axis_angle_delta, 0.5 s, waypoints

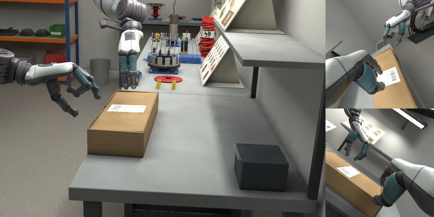R 588 -160 875, 62 6 -79, 78 12 62, 38, tips 21 17 153, 21 98 155, 9 54 93. L 688 37 892, 6 -9 -99, -14 98 -9, 28, tips 21 -34 153, 30 -82 155, 6 -82 155. Base. Camera 848 -1324 1221, -3 96 -29, 100 5 4

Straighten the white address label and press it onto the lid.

right position: 0.0 -0.2 0.1; rotation: 0.62 0.28 0.73 0.7; gripper: 5.5; thumb: 0.0 -1.1 0.0; index: 0.0 1.2 0.0; middle: 0.0 0.0 0.0
left position: -0.2 0.6 0.1; rotation: -0.82 0.42 0.38 0.4; gripper: 4.2; thumb: 0.1 0.7 0.0; index: 0.0 -0.7 0.0; middle: 0.0 -0.8 0.0
base: 0.0 0.0 0.0
